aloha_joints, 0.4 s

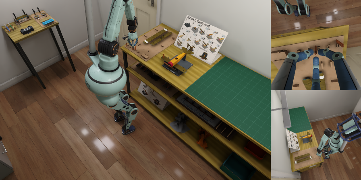R joints -35 26 127 -9 21 -19, 294 227 862, -1 2 -100, 47 88 1, 16, tips 0 -16 147, 13 7 146, -14 8 147. Torso joints 278. Base. Camera -402 -1114 2016, 29 57 -77, 86 -50 -4
[-0.609, 0.446, 2.215, -0.164, 0.370, -0.326, 0.11, 0.000, -0.016, 0.147, 0.013, 0.007, 0.146, -0.014, 0.008, 0.147, 0.278, 0.000, 0.000, 0.000]

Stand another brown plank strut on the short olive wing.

[-0.605, 0.484, 2.215, -0.182, 0.330, -0.310, 0.11, 0.000, -0.015, 0.147, 0.014, 0.008, 0.146, -0.015, 0.008, 0.147, 0.278, 0.000, 0.000, 0.000]
